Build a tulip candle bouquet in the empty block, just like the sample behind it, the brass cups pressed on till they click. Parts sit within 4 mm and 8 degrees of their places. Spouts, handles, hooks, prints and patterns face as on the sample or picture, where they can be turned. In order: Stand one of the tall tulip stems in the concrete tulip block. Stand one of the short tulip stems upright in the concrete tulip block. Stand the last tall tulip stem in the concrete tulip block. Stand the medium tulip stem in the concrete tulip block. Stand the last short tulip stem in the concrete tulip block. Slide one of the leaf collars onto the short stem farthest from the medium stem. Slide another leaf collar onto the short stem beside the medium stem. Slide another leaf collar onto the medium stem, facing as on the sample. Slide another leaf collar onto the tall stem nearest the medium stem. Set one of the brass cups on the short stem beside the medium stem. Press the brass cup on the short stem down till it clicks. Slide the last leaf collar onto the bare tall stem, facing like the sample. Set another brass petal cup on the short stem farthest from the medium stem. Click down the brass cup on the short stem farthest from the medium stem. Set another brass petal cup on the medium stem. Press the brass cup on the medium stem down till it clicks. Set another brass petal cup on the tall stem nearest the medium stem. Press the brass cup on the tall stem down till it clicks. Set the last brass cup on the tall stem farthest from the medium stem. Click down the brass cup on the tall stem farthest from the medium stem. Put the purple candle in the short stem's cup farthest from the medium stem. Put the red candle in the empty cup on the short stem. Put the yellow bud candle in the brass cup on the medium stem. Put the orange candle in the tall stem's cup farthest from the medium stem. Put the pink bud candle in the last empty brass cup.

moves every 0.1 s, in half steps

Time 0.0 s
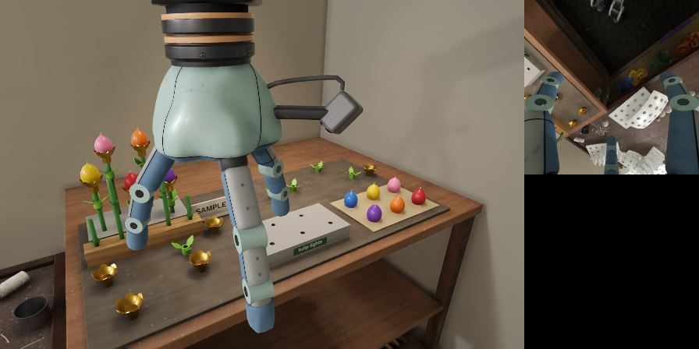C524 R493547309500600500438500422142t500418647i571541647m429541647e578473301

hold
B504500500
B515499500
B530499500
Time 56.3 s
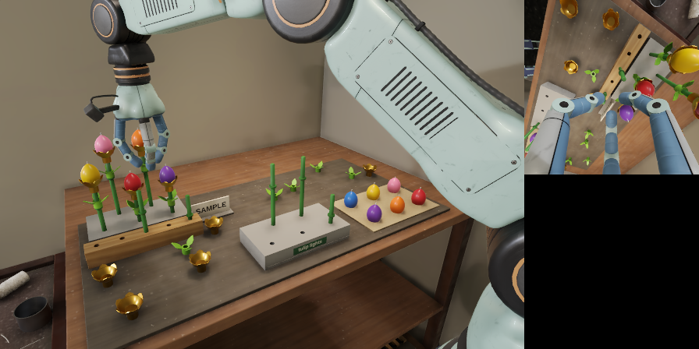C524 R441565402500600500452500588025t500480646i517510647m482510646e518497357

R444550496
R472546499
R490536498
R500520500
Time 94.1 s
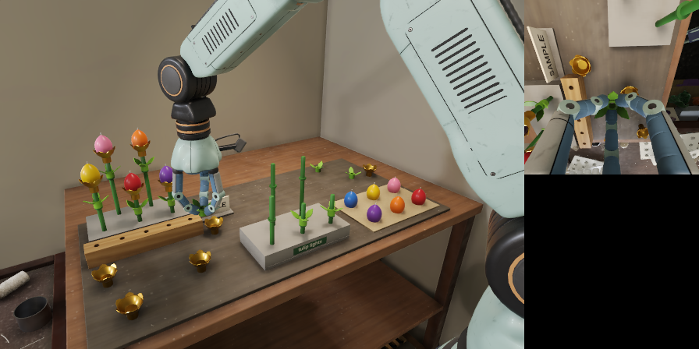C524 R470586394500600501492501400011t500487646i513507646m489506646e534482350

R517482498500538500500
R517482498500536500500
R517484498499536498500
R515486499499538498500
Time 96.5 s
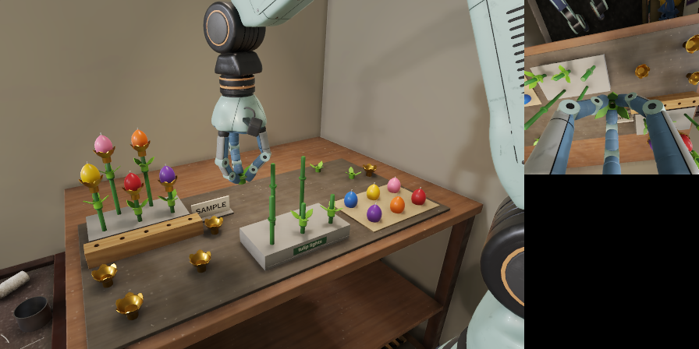C524 R491567391499600501402499522011t500487646i512507646m489507646e553471339

R517488498500536500500
R517488498499536498500
R517486498499538498500
R517486498500536500500
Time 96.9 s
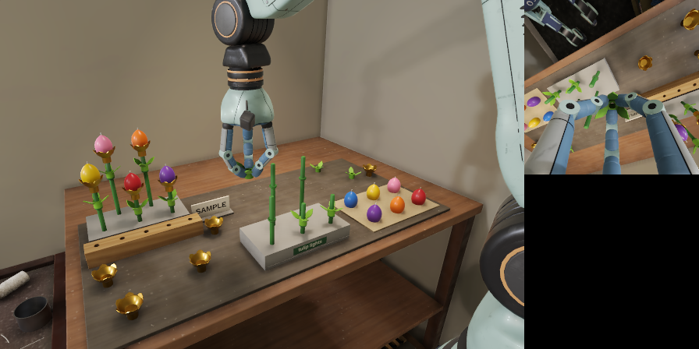C524 R495564391500600500413500549011t500487646i512507646m489507646e556470337

R519486497500536500500
R521488498500538500500
R521488498500538500500
R523488497500536500500
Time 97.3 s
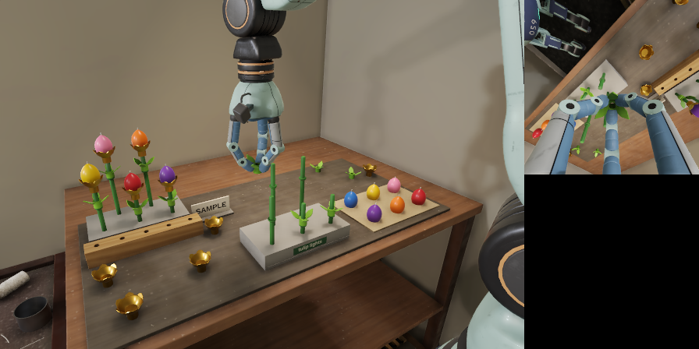C524 R499561390499600500430499571011t500487646i512507646m489507646e559469334

R523492497500536500500
R524502499500534500500
R522512500500528500500
R514524497499516498500
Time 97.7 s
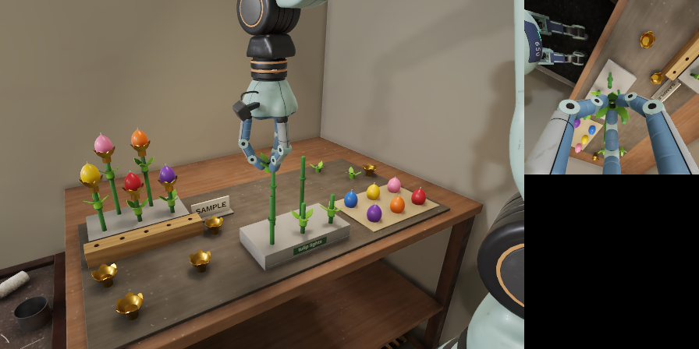C524 R504562389499600500450499587011t500487646i512507646m489507646e562468332

R504530498
R500522500
hold
hold
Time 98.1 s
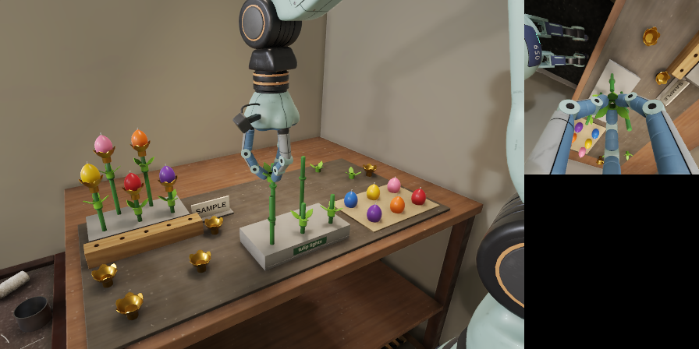C524 R505566389500600500452500588011t500487646i512507646m489507646e561468333

hold
R500516500501496502500
R500532500501494502500
R500534500
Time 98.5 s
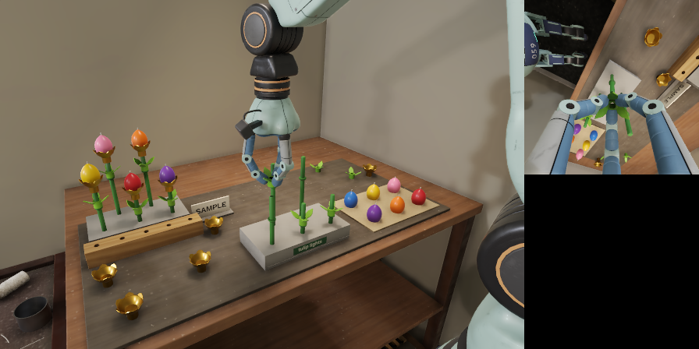C524 R505570389499600501450499587011t500487646i512507646m489507646e560468334

R499530498
R499528498
R500526500
R500536500
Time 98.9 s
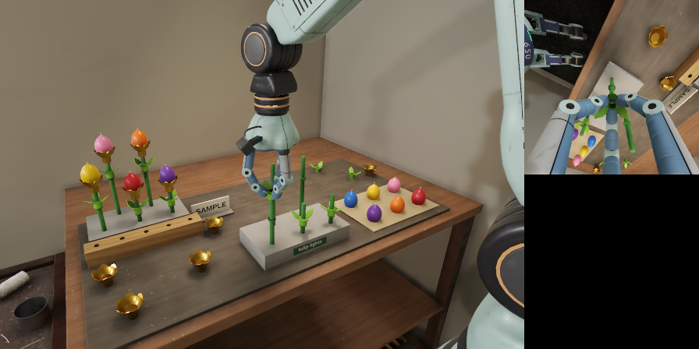C524 R505576389499600500450499586011t500487646i512507646m489507646e558469336

R500546500
R500548500
R500542500
R500526500
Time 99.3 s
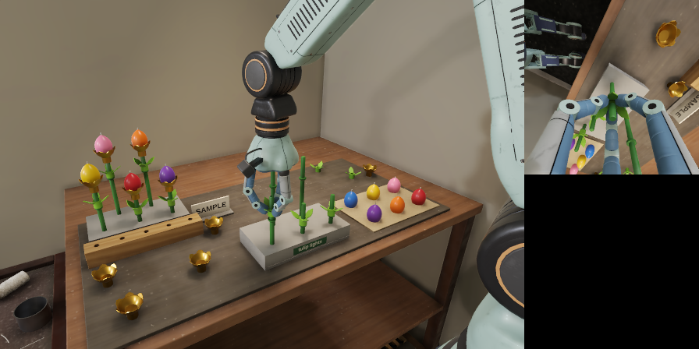C524 R505586389499600500450499586011t500487646i512507646m489507646e554471340

Rt501511494i484492490m514494493
hold
hold
Rt501508496i488494493m511495494
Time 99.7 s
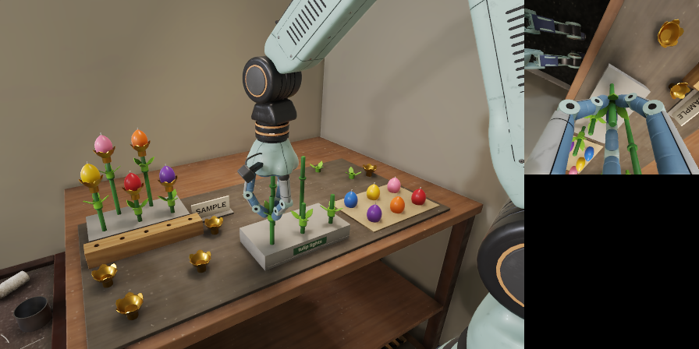C524 R505587389499600501450499586011t500487645i512508645m488507646e554471340

R500498500t500503499i496497498m504498498
Rt500499500i501500500m499500500
R500496500t500496500i503501500m498501500
R500478500t500495500i504502500m496502500
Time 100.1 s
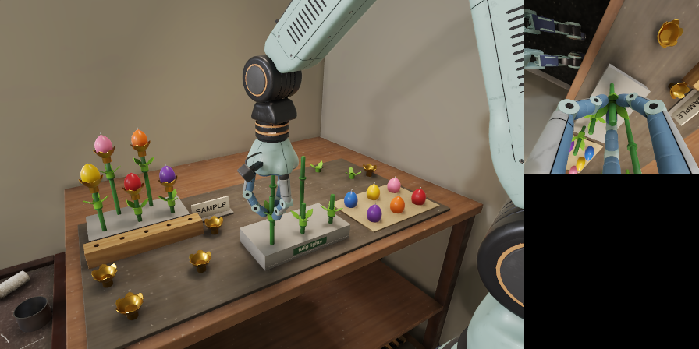C524 R505586389499600501450499586015t500485646i514509646m487508647e554471340

R501456502t500493500i506503500m493504499
R503432505m494503500
R506418515499498498500t500495501i504502501
R513418538499494498500m498501501
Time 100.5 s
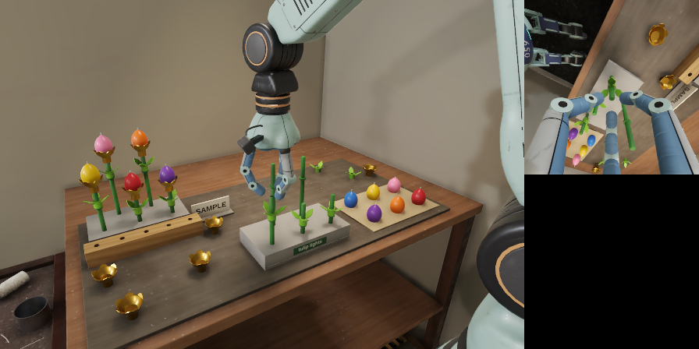C524 R505573391499600500449499586028t500478646i519511646m481511646e559469335

R520428560500490500500
R528448578500486500500
R533468589500482500500
R535484597502478499500
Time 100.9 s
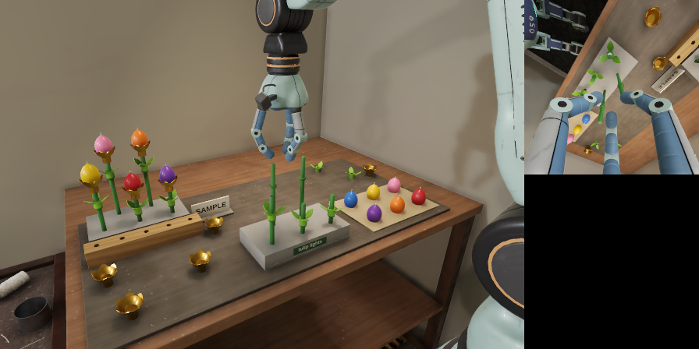C524 R511560406499600500440499580030t500477647i520512647m480511647e558470339

R536496599502476499500
R535506597502474499500
R535512597502474499500
R535518597502472499500
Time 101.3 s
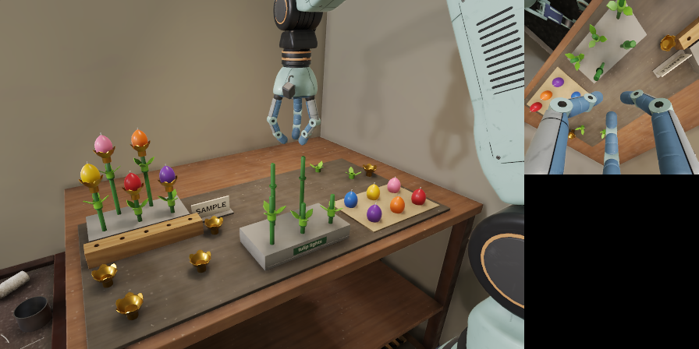C524 R519561428499600500426499567030t500477647i520512647m480511647e554474352

R535520597502472499500
R534524595502472499500
R533526593502470499500
R535526592502470499500
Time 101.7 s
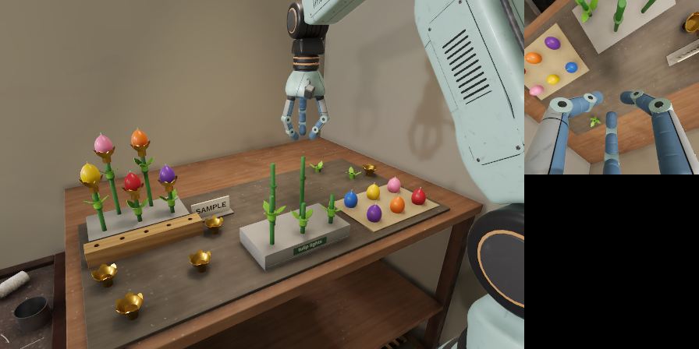C524 R527565449500600500413500550030t500477647i520512647m480511647e553483368

R534528595502472499500
R534530595503474501500
R533532593503474501500
R534536591502476499500
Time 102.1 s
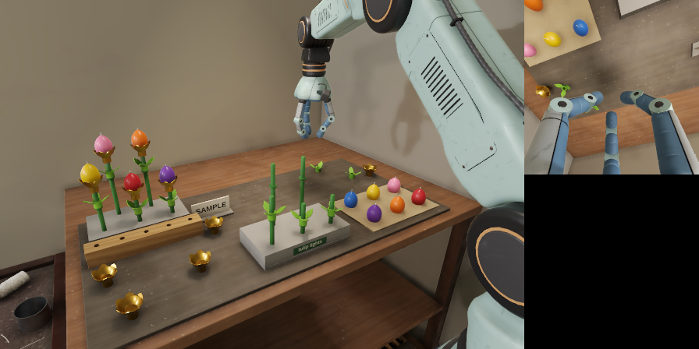C524 R535572469499600500405499530030t500477647i520512647m480511647e554497386

R533542589502478499500
R532546587500480500500
R531552585503482501500
R529562577510486502500
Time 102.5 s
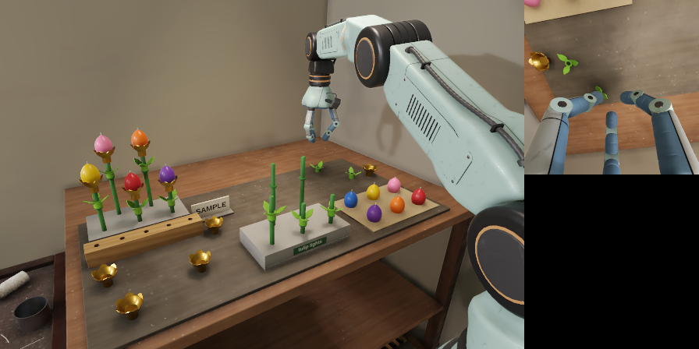C524 R542582488500600500401500515030t500477647i520512647m480511647e558521403

R523570565517488502500
R515572546514492501500
R508570528510496502500
R503556514504500500500
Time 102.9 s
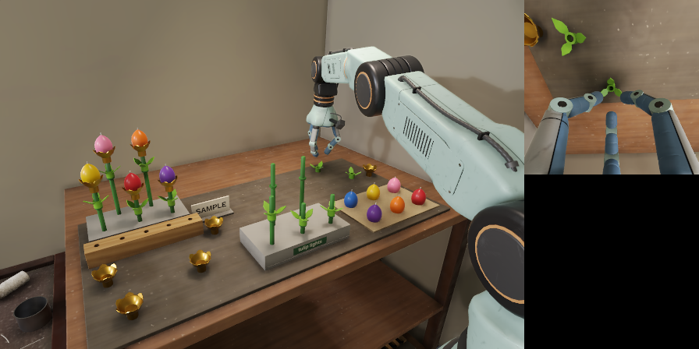C524 R546598499498600508400497508030t500477647i520512647m480511647e560532408

R500536504
R498518501500500500500
hold
hold
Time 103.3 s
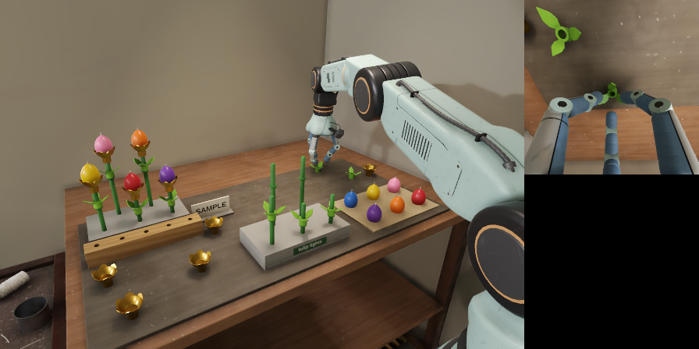C524 R546603500498600509400498509030t500477647i520512647m480511647e560534409

hold
R500514500
R500528500
R498534501
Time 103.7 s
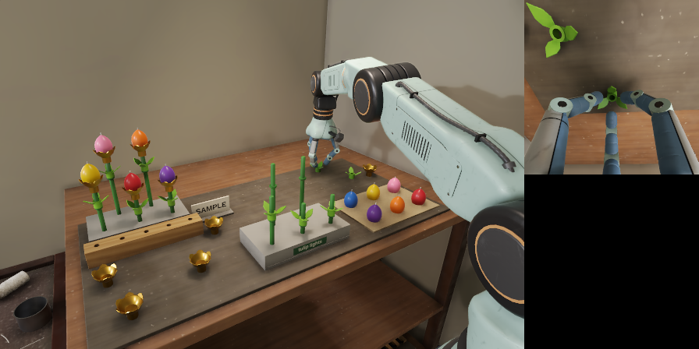C524 R546606500498600509400498509030t500477647i520512647m480511647e560535409

R498532501498500501500t500506500i495497500m505497500
R500524500t500511500i491494500
Rt500506500i491495500m505497500
R500502500t500506500i495497500m505497500
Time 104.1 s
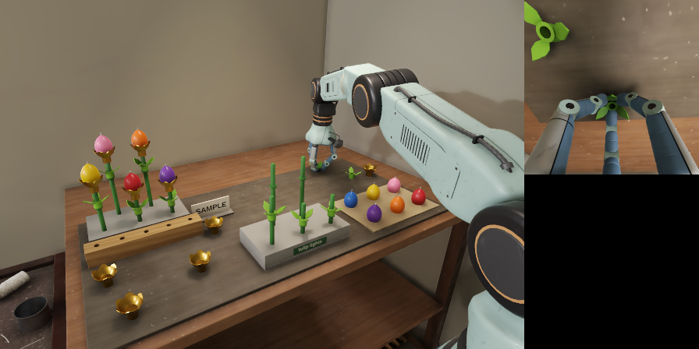C524 R546610500498600508400497509016t500485647i513507647m485509647e560538409

Rt500501499i499499499m502499499
Rt500506497i494496496m507496496
Rt500511494i487493492m513493492
Rt500513493i484491490m516491490
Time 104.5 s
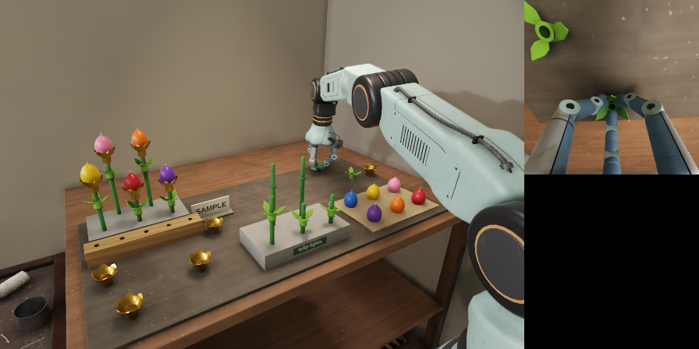C524 R546610500498600508400497509011t500487646i511506646m487508646e560538410

Rt500512494m515491491
R500496500i485492491
R499478498t500507497i490495495m510494495
R496456493499502498500
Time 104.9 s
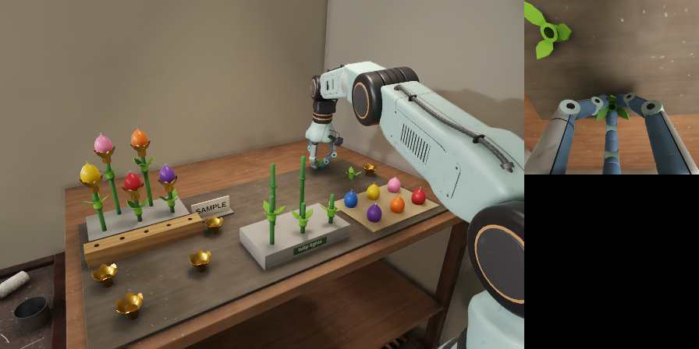C524 R546607499498600508400497509011t500487646i511506646m487508646e560537409

R492436480495504498500
R486426465490506498500
R477424449490510498500
R473426435491514500500t500509496i488495494m512493494
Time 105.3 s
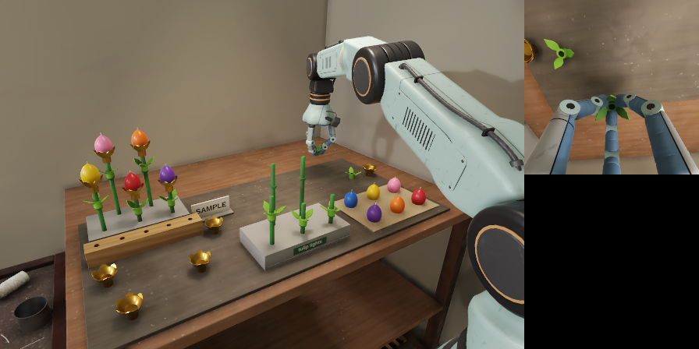C524 R542592490499600502401499515011t500487646i511506646m487508646e558525405

R469432428495518498500t500511495i486494492m514492492
R467438425497522499500t500512494i485493491m515491491
R466444418498524501500
R465448417498526501500
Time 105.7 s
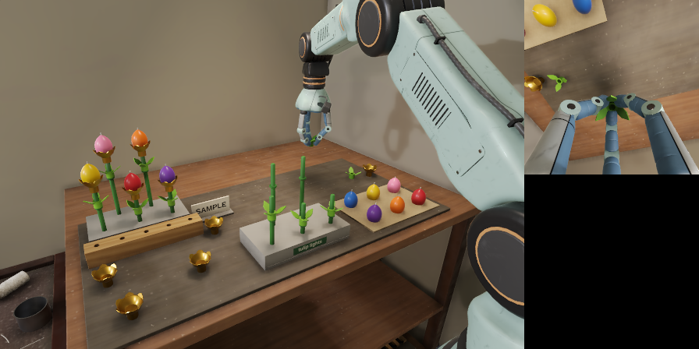C524 R534578473499600501405499532011t500488646i511506645m487508646e554503391

R465450417499528498500
R463454418499530498500
R464456415498532501500
R463458413498532501500
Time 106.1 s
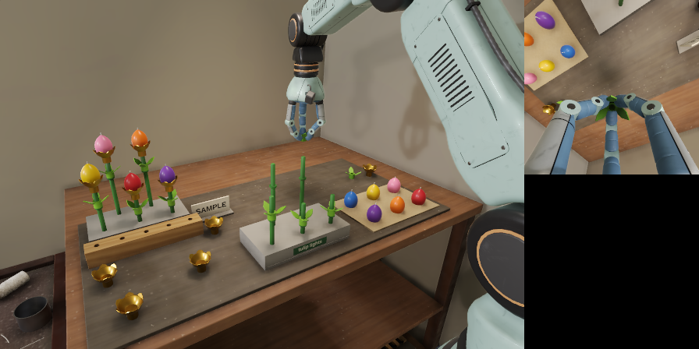C524 R527568455500600501415499553011t500488646i511506645m487508646e552488375

R463458413498532501500
R462458414498532501500
R462458414497530499500
R464460415497530499500
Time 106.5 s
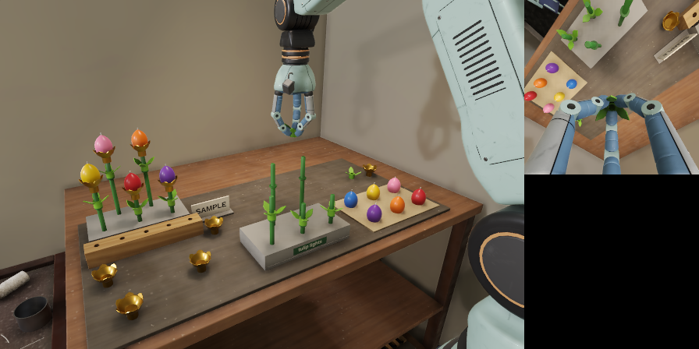C524 R518559435500600501430499572011t500488646i511506645m487508646e552478359

R463460413498528501500
R463460413498526501500
R462462411498524501500
R462472416498522501500
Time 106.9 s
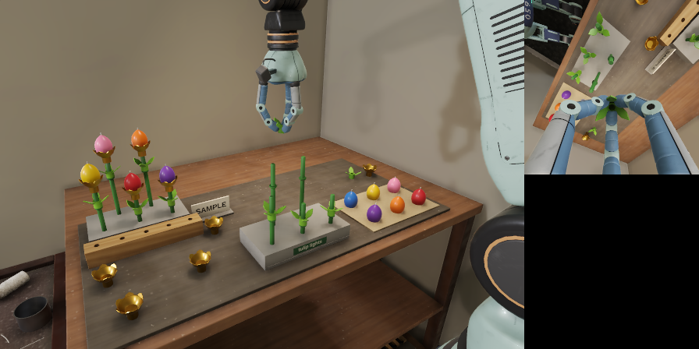C524 R510551416499600501445499584011t500488646i511506645m487508646e555472345

R468494426498518501500
R475518443497512499500
R487530471
R495530491
